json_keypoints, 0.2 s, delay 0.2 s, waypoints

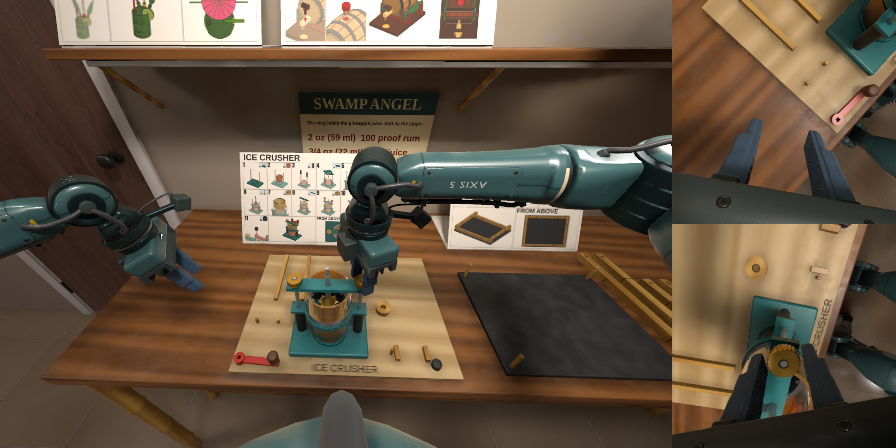R 406 -40 202, 0 0 -100, -92 -40 0, 34. L 422 288 184, 17 -30 -94, -87 -49 0, 41. Base. Camera 116 2 550, 80 2 -61, 2 -100 0
{"right": {"points": [406.0, -40.6, 322.0, 430.6, -29.6, 202.0, 381.3, -51.1, 202.0]}, "left": {"points": [402.1, 323.8, 296.4, 395.9, 273.2, 183.7, 448.6, 302.9, 183.7]}, "base": [0.0, 0.0, 0.000]}

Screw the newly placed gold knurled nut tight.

{"right": {"points": [406.3, -41.3, 322.6, 420.5, -18.4, 202.6, 391.7, -63.7, 202.6]}, "left": {"points": [401.7, 323.2, 296.5, 395.2, 272.9, 183.6, 448.0, 302.4, 183.7]}, "base": [0.3, -0.1, -0.001]}
